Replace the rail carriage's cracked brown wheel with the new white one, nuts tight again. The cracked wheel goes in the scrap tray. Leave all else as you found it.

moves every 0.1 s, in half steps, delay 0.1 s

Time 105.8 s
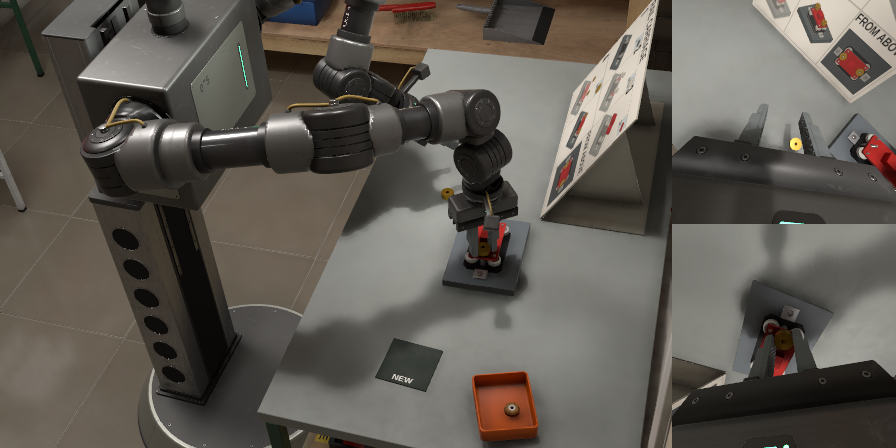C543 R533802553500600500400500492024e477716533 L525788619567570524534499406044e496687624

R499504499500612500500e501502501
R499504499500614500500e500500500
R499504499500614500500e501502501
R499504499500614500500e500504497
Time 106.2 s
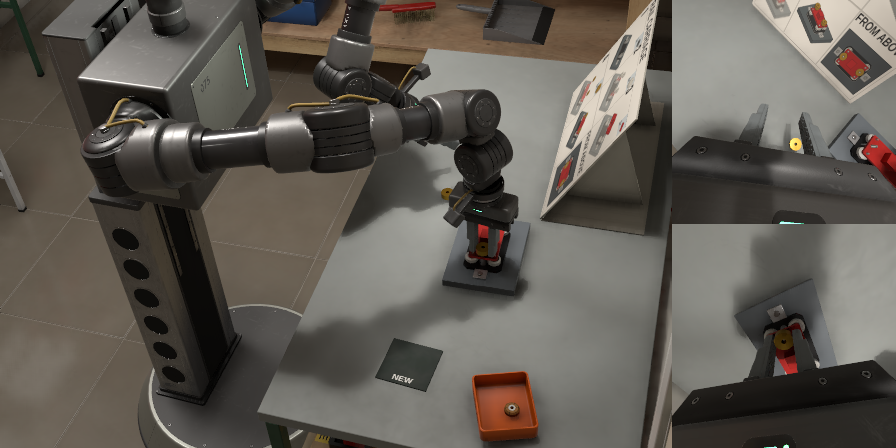C543 R534802553500600500423500564024e477716533 L525788619567570524534499406044e496687624

R499504499500614500500e499502496
R499504499500614500500e500500500
R499504499500612500500
R497504500500612500500e500504497
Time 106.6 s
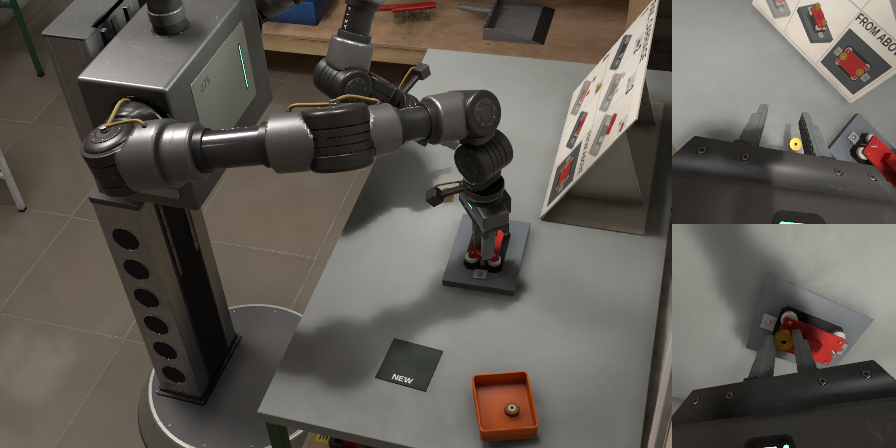C543 R534802552500600500491500600024e477717533 L525788619567570524534499406044e496687624

R497504500500604500500
R497504500500570500500
hold
hold
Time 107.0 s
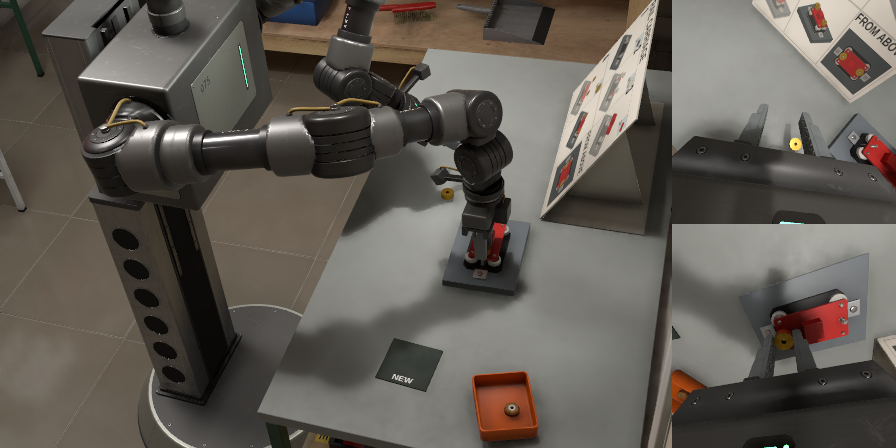C543 R534802552500600500539500592024e477718532 L525788619567570524534499406044e496687624

hold
R500500500
hold
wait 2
R499502501500456500510
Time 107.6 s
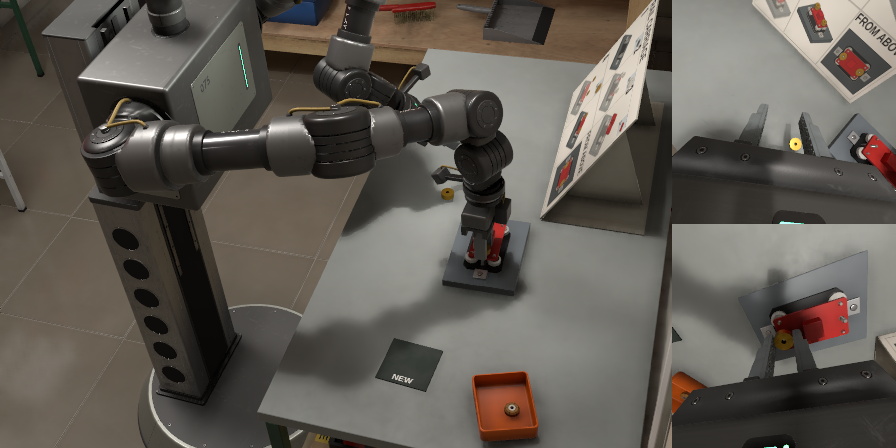C543 R534802552500600500539500592024e477718533 L525788619567570524534499406044e496687624

R499504501500410500506
R499504501500384500500
R497504500499382501500e497474508
R497504500499380501500
